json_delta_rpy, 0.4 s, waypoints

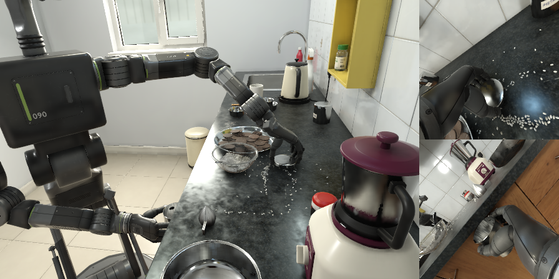R 364 220 854, 3 100 -9, 100 -3 0, 68, tips 15 6 125, 21 88 126, 4 89 125, -12 89 121, -28 89 109. L 445 618 934, 1 0 -100, -54 -84 0, 72, tips 14 -2 124, 22 -89 125, 4 -89 125, -13 -82 121, -28 -84 109. Camera 980 -40 1410, -76 50 -42, 57 82 -6

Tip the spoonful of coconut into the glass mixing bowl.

{"right": {"position": {"x": -0.7, "y": -0.1, "z": 0.5}, "grip": 0.56, "thumb": {"thumb_x": 0.4, "thumb_y": 22.0, "thumb_z": -2.0}, "index": {"index_x": 0.0, "index_y": -11.6, "index_z": 0.0}, "middle": {"middle_x": 0.5, "middle_y": -6.2, "middle_z": -1.1}, "ring": {"ring_x": 0.4, "ring_y": -4.0, "ring_z": 0.0}, "little": {"little_x": 0.0, "little_y": 0.2, "little_z": 0.3}}, "left": {"position": {"x": -39.8, "y": 17.1, "z": 0.5}, "rotation": {"roll": 0.9, "pitch": -0.1, "yaw": 0.0}, "grip": 0.59, "thumb": {"thumb_x": 1.8, "thumb_y": -31.3, "thumb_z": -2.2}, "index": {"index_x": -0.8, "index_y": 17.9, "index_z": -1.0}, "middle": {"middle_x": -0.3, "middle_y": 8.8, "middle_z": -0.8}, "ring": {"ring_x": 0.1, "ring_y": 3.5, "ring_z": -0.7}}}
